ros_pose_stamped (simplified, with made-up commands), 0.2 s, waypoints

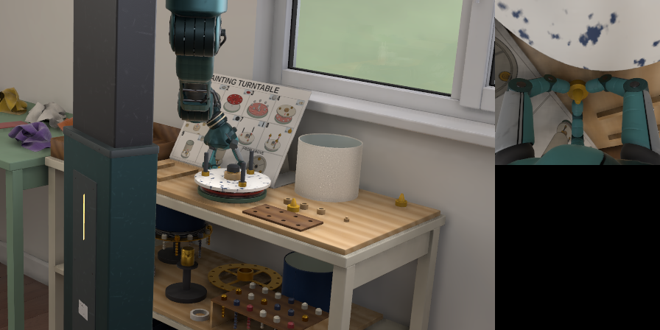R 430 400 799, 0 0 -100, -76 65 0, 28, tips 0 -22 136, 20 11 137, -19 11 136. Base. Camera -869 -1530 1449, 57 78 -25, 82 -57 6
pose: {position: {x: 0.4301, y: 0.4004, z: 0.7994}, orientation: {x: -0.421, y: 0.907, z: 0.002, w: 0.001}}
gripper: {position: 0.0280}
thumb: {thumb_x: 0.0000, thumb_y: -0.0219, thumb_z: 0.1363}
index: {index_x: 0.0197, index_y: 0.0114, index_z: 0.1366}
middle: {middle_x: -0.0193, middle_y: 0.0111, middle_z: 0.1362}
base: {forward: 0.0000, left: 0.0000, turn_left: 0.000}

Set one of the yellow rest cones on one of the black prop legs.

pose: {position: {x: 0.4301, y: 0.4004, z: 0.7983}, orientation: {x: -0.417, y: 0.909, z: -0.001, w: 0.000}}
gripper: {position: 0.0118}
thumb: {thumb_x: 0.0000, thumb_y: -0.0099, thumb_z: 0.1283}
index: {index_x: 0.0027, index_y: 0.0014, index_z: 0.1236}
middle: {middle_x: -0.0013, middle_y: 0.0011, middle_z: 0.1232}
base: {forward: 0.0001, left: 0.0000, turn_left: 0.001}
